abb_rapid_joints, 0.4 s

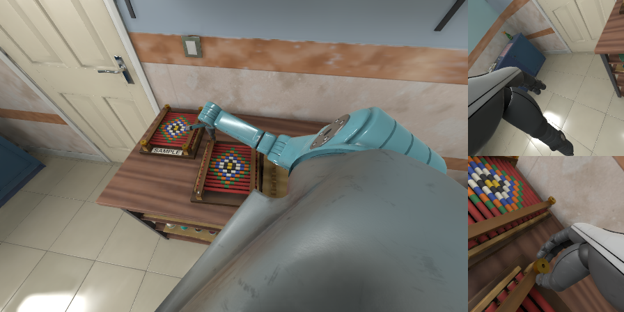R joints 25 34 -14 89 7 -81 57, 523 -431 877, 0 0 -100, 69 -72 0, 23, tips 7 28 123, 26 64 125, 8 69 126. L joints 119 93 -104 142 68 -73 52, 367 336 1105, 0 0 -100, -100 0 0, 96, tips 15 12 123, 21 -106 124, 4 -106 125. Torso joints 366. Base. Head -52 51. Camera 96 -59 1416, 39 -49 -78, -78 -62 0
T_ROB_R: MoveAbsJ [25.3,34.2,-14.1,89.3,6.5,-81.3,56.7], vmax, fine, tool0;
T_ROB_R: g_MoveTo 23.2;
T_ROB_R: Set_thumb [7.4,28.5,123.4];
T_ROB_R: Set_index [25.5,64.1,124.8];
T_ROB_R: Set_middle [7.8,69.3,125.6];
T_ROB_L: MoveAbsJ [118.7,93.5,-104.4,142.5,68.1,-73.0,52.2], vmax, fine, tool0;
T_ROB_L: g_MoveTo 96.0;
T_ROB_L: Set_thumb [15.1,12.0,123.1];
T_ROB_L: Set_index [21.2,-105.7,124.2];
T_ROB_L: Set_middle [4.1,-106.2,125.3];
Set_torso [366.3];
Set_base [0.0,0.0,0.0];
Set_head [-51.6,51.3];

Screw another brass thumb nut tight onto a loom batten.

T_ROB_R: MoveAbsJ [25.4,34.1,-14.1,89.2,6.5,-81.4,56.7], vmax, fine, tool0;
T_ROB_R: g_MoveTo 44.8;
T_ROB_R: Set_thumb [13.8,17.6,124.5];
T_ROB_R: Set_index [23.8,77.2,125.4];
T_ROB_R: Set_middle [6.8,76.1,125.6];
Set_head [-51.5,51.3];
